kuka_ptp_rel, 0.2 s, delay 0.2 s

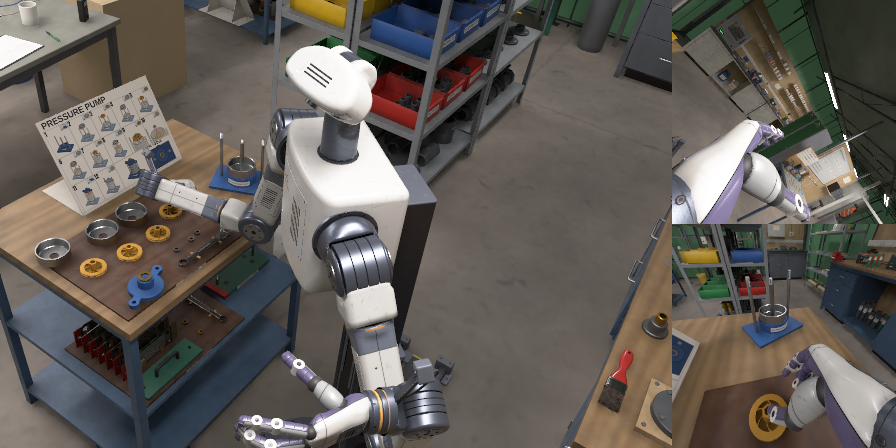R joints 6 13 33 84 -42 -102 142, 298 -629 77, 8 -56 -82, -99 -14 0, 29, tips 15 17 124, 15 77 125, 6 43 75, -10 40 67, -21 39 60. L joints -9 28 88 133 98 -75 77, 291 477 592, 74 -65 16, -66 -75 3, 96, tips 15 12 123, 21 -106 124, 4 -106 125, -13 -107 122, -28 -104 102. Torso joints 903. Base. Camera 437 986 1324, -29 -72 -63, -95 29 11

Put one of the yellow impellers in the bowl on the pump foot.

R: PTP_REL {A1 1.96, A2 0.79, A3 -0.61, A4 -2.63, A5 -0.26, A6 0.65, A7 0.23}
R: GRIP(29.2)
L: PTP_REL {A1 0.01, A2 0.01, A3 -0.12, A4 0.10, A5 -0.12, A6 0.07, A7 0.09}
